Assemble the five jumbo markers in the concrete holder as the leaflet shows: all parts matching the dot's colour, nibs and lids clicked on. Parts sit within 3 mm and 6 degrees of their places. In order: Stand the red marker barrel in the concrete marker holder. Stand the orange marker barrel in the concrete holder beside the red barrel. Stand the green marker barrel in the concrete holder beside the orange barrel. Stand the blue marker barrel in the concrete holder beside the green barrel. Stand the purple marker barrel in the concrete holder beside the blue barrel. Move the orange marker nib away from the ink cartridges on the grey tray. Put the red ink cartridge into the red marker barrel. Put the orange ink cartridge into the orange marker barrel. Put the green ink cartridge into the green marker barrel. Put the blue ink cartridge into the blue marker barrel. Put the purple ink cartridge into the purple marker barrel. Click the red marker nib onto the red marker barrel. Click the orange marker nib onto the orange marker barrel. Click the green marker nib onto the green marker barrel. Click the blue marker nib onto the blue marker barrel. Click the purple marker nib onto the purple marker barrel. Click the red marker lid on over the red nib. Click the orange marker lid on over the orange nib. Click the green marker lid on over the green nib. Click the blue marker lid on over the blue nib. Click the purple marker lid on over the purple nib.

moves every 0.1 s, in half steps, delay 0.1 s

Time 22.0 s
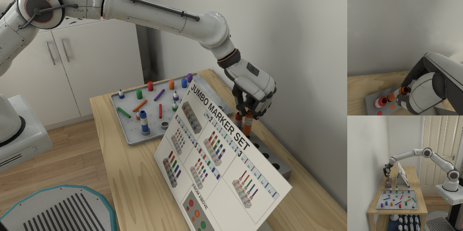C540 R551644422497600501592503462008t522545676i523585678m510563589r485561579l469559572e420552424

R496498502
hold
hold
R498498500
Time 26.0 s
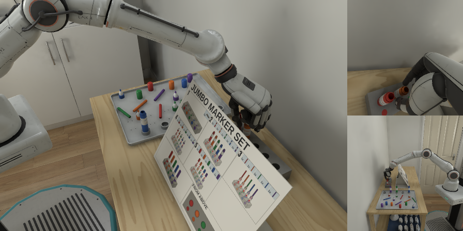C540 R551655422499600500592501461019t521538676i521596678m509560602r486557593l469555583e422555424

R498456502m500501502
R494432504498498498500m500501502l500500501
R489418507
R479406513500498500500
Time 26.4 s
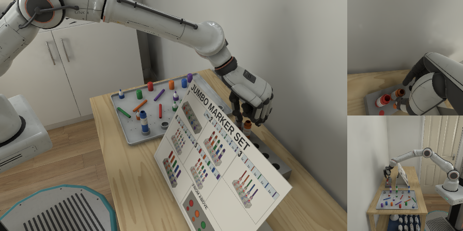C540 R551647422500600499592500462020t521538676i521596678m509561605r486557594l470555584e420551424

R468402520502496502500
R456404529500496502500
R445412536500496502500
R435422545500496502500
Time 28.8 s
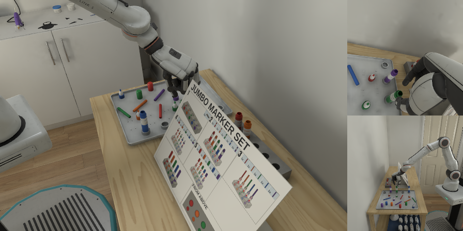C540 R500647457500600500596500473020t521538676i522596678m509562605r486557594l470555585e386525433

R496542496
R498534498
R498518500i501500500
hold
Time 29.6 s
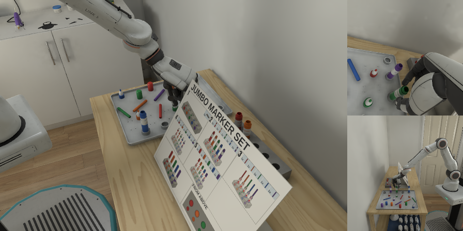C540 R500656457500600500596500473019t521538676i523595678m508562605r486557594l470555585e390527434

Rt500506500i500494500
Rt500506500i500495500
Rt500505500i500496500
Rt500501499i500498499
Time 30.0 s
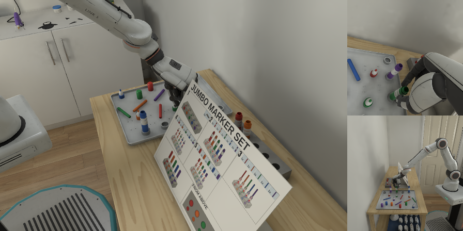C540 R500656457500600500596500473010t521544677i523589679m508562605r486557594l470555585e390527434

Rt500504498i500495498m500500499r500500499l500500499
Rt501508497i501491497m500500496r500500496l501501496
Rt501512497i501489497m500500495
Rm501500495r500500496l501501496
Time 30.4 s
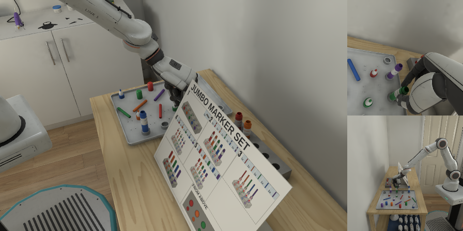C540 R500656457500600500596500473008t522546676i523587678m508562603r486557591l470556582e390527434

Ri500489497m501500496r500500496l501501496
Rt501511497m501500496r500500496
Rt501512497m500500496r500501496l500501497
Rm500500496r500501496l500501497
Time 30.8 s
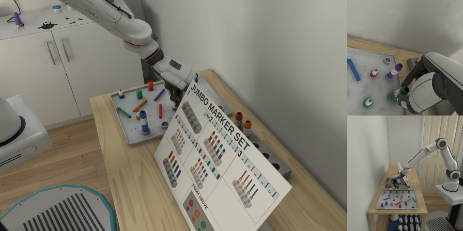C540 R500656457500600500596500473007t521546676i522586678m509563597r486557586l470557578e390527434

R498494498t501513496i502487496m500500496r500501496l500501497
R498478498t501514496i502486496m500500496r500501496l500501497
R502462498m500500496l500501497
R514454501m500501496r499502498
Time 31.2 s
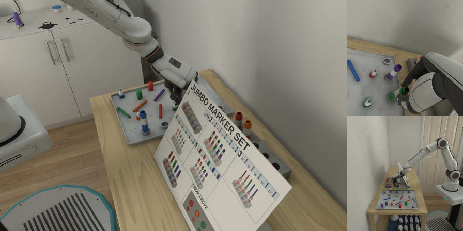C540 R500653457501600500596499473007t521546676i522586678m509563592r486559581l469559574e389527434

R528452502
R548446495
R567440483500502500500r500502499
R578438474500504500500
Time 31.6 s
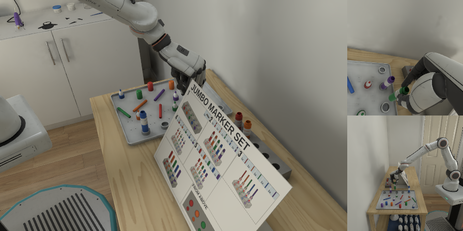C540 R508642456500600500596500473008t521546676i522586678m509564589r486560580l469559572e389526433

R578440470500504500500
R579440464500504500500
R579440458500504498500
R578448453498506498500
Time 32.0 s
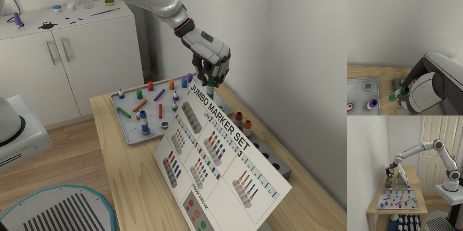C540 R526629449499600500595501470008t521546676i522586678m509564589r486561579l469559572e397531432

R578452451
R578460447498504498500
R579468440498506496500
R575484433
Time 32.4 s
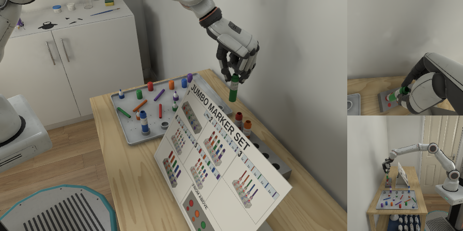C540 R543620438499600499594501467008t521546676i522586678m509564589r486561579l469559572e408539430

R567504429500504498500
R552530424500504498500
R533556428500504496500
R512574439498504496500t500514496
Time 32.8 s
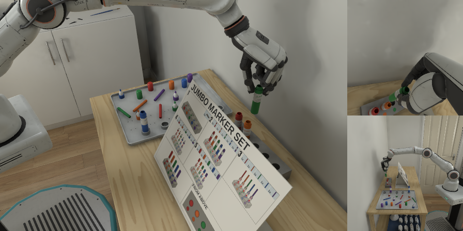C540 R556623423498600500593502464007t521546676i522586678m509564589r486561579l469559572e421553425

R498582450498504496500
R488574465
R484558477500502498500
R487538489500502498500
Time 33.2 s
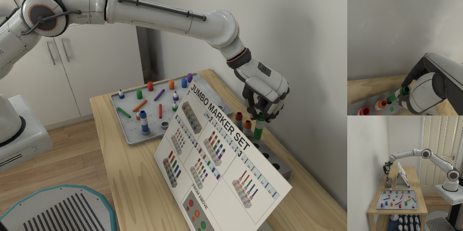C540 R557640413499600499593500462007t520547676i522586678m509564589r486561579l469559572e423556421

R492524495
hold
hold
hold
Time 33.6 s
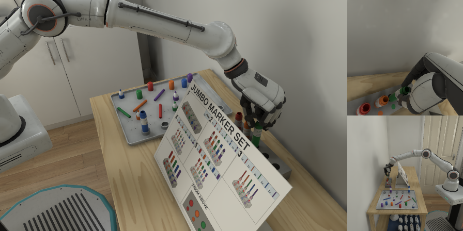C540 R556645412500600499592500462007t520547676i522586678m509564589r486561579l469559572e423556420

hold
R498498500
hold
R498500500500500498500
R496502502500500494500
R494502502500500494500
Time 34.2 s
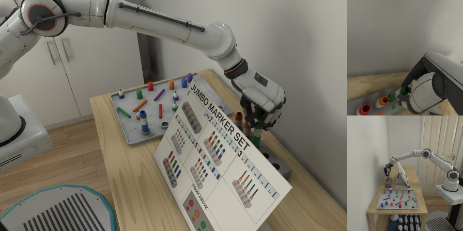C540 R556645412501600499592499462007t520547676i522586678m509564589r486561579l469559572e423556420

hold
hold
hold
R498508500
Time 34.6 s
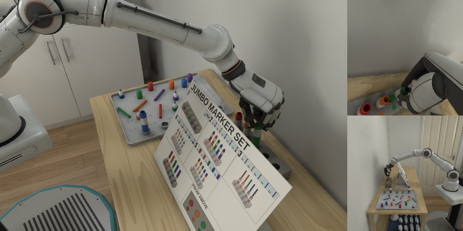C540 R556646412503600499592497462007t520547676i522586678m509564589r486561579l469559572e422554420

R498516500502500500500
R498512500
hold
hold
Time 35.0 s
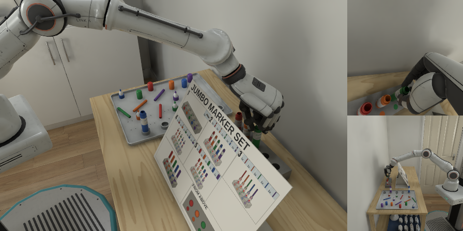C540 R556648412503600500592498462007t520547676i522586678m509564589r486561579l469559572e422555420

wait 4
R498496502
hold
hold
hold
R496514500t503523493i504476491m500500501r500499501l500500501
R496528500t505535486i507464484
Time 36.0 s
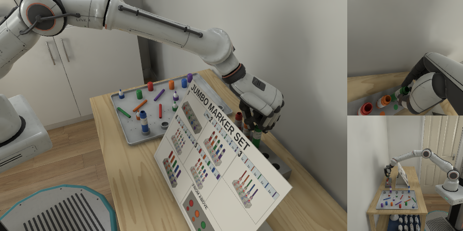C540 R556648412503600500592498462007t520547676i522586678m509564589r486561579l469559572e422555420

R498532500t505537485i507463483r499500500
R498522502t504528490i505472489
R496512502t501509498i501490497r500500499
Rt500499500i499501500r501500500
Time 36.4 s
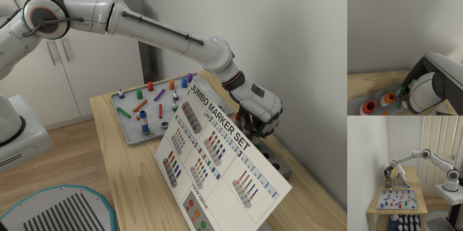C540 R556654412503600500592498462006t520548676i522586678m509564590r485561580l469559573e424557420

Rt500498500i500501500
R498500500t500498500i500502500
Rt501498500i500502500
Rt501494500i500506500m500499502r500499502l500499501
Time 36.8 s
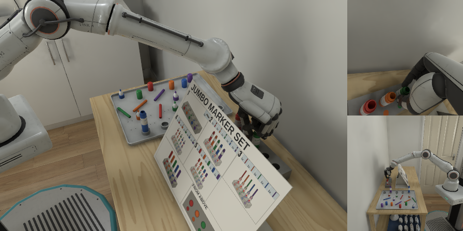C540 R556655412503600500592498462010t519545676i522588678m509564590r486561580l469559573e424557420

Rt501493500i499507500m500497505r500497505l501497504
Rm500496507r500496506l500499503
Rm499499509r499498508l501498507
Rm499501507l501499506
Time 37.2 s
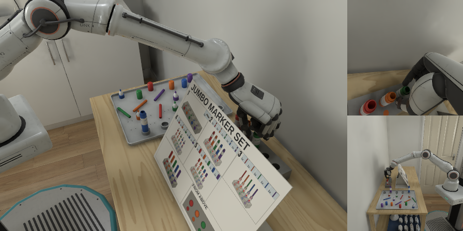C540 R556655412503600500592498462019t520538676i521595678m510561595r487558585l469557576e424557420

Rm500502505r499501505l501500504
Rt501500501i500499500m500502505r500500503l501500502
Rm500500503r500500503l500500503
Rm500500503l500500502
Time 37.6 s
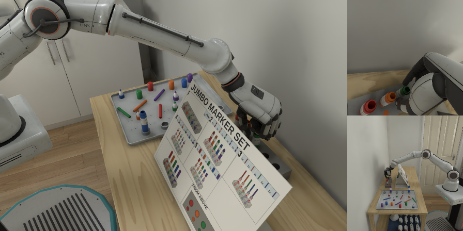C540 R556655412503600500592498462021t521537676i521596678m509562602r486557592l470556582e424557420

R498494500l500500502
R498478500
R496458500
R496434500
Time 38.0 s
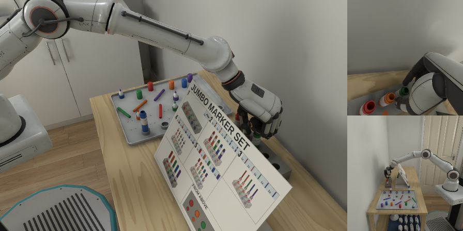C540 R556652412503600500592497462020t521537677i521596678m509561605r486557594l469556585e424557420

R494420502500502500500
R490406503500504500500
R483398507500504500500
R477392508500504502500
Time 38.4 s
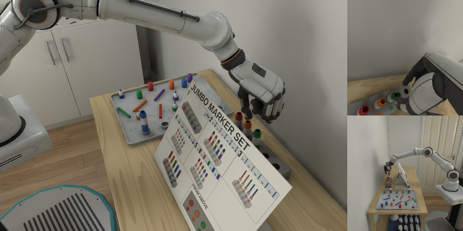C540 R555635412503600500592497460020t521538677i521596678m509561605r486557594l469556585e420551420

R469398510500504502500
R459402513500504502500
R449406518500506502500
R438412522500506502500
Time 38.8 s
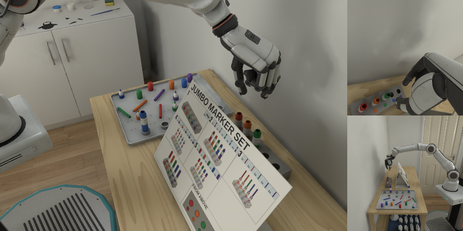C540 R548613415503600500590497457020t521538677i521596678m509561605r486557594l469556585e412542421

R428422525498504504500
R418436526500504504500
R412448530500506504500
R405464533500506504500
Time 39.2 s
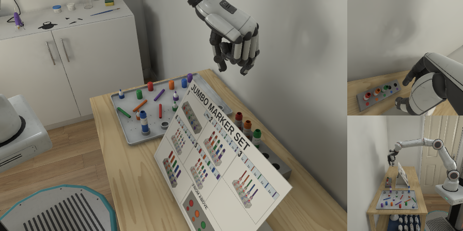C540 R532598420503600500588497453020t521538677i521596678m509561605r486557594l469556585e397530423

R401478535500506504500
R395492535500506504500
R397502533500504504500
R399516533500504504500
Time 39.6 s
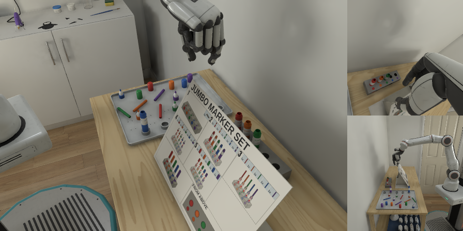C540 R511594427503600500586497449020t521538677i521596678m509561605r486557594l469556585e378521424

R403528533500506504500
R403540533500506504500
R407548531500506504500
R416558528502506504500
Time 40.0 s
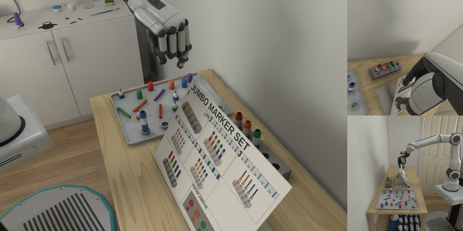C540 R490601434503600499584497445020t521538677i521596678m509561605r486557594l469556585e361517423

R422568526502504506500
R428576523500504506500
R434582521500504504500
R445588518502504502500
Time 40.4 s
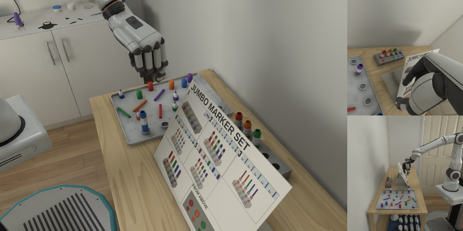C540 R474616440501600499582498442020t521538677i521596678m509561605r486557594l469556585e353516422

R453592515502504502500
R463596511502504502500
R475592508500504502500
R486576505
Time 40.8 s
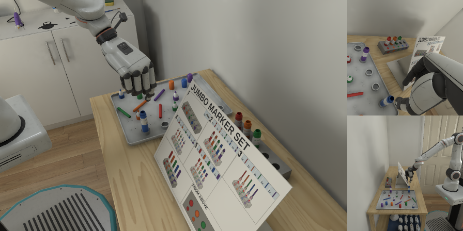C540 R465636443501600500580499440020t521538677i521596678m509561605r486557594l469556585e355516423

R492554501
R496528500502500500500
hold
hold
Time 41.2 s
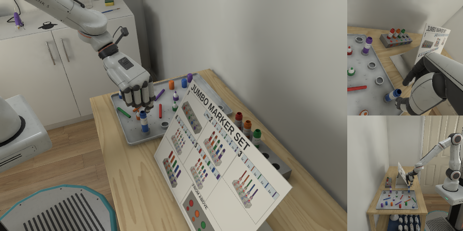C540 R463646443500600500579500439020t521538677i521596678m509561605r486557594l469556585e361517426

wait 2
R500500498
hold
R500500498
hold
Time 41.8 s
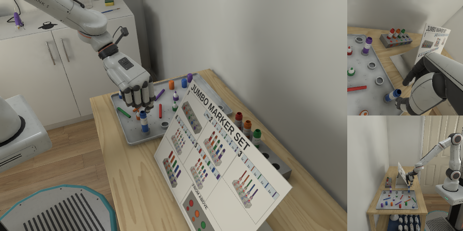C540 R463646443500600500579500439020t521538677i521596678m509561605r486557594l469556585e361517426

hold
R502520500
R504542498
R504548498
R500538500
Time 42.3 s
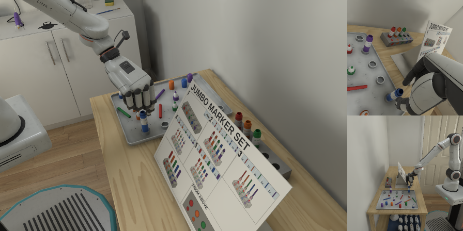C540 R464651443500600500579500439020t521538677i521596678m509561605r486557594l469556585e365518428

R498520500
hold
hold
Rt500504500i500497500
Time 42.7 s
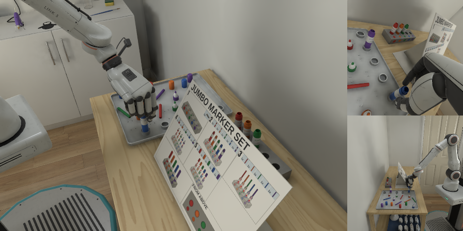C540 R464656443500600500579500439020t521538677i521596678m509561605r486557594l469556585e369519429

Rt500506500i500495500
Rt500506500i500495500
Rt500505500i500495500
Rt500505500i500495500
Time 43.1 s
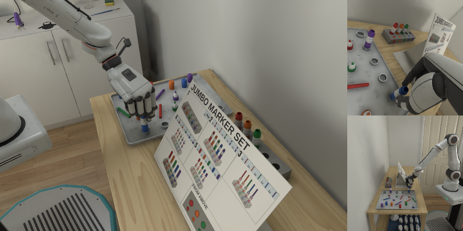C540 R464656443500600500579500439013t521543677i522592678m509561605r486557594l469556585e369519429

Rt500505500i501494500
Rt500502500i500497500
Rt500505498i501495498m499500499r500500499l501500499
Rt501510497i501491497m500500496r500500496l501500496
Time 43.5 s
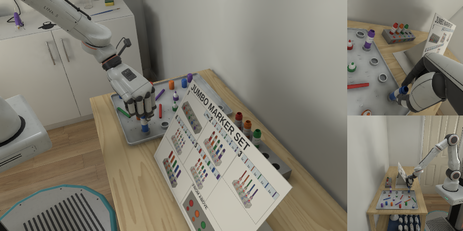C540 R464656443500600500579500439008t522546678i522588679m509562605r486557594l469556585e369519429

Rt501514496i502488496m500499495
Rm500500495r500500496l501501496
Ri502488496m500500495r500500496l501501496
Rm500500496r500501496
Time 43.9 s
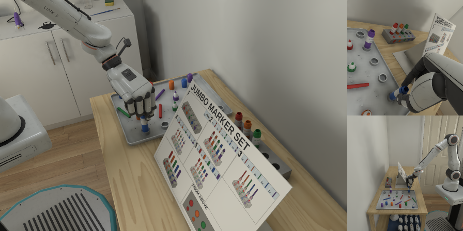C540 R464656443500600500579500439006t521547677i522587678m509561601r486557590l470556581e369519429

Ri501488497m500500496r500501496l500501497
Rm500500496r500501496l500501497
R500496500t502514496i502487497m500500496r500501496l500501497
R500478500t502515495i502486495m500500496r500501496l500501497
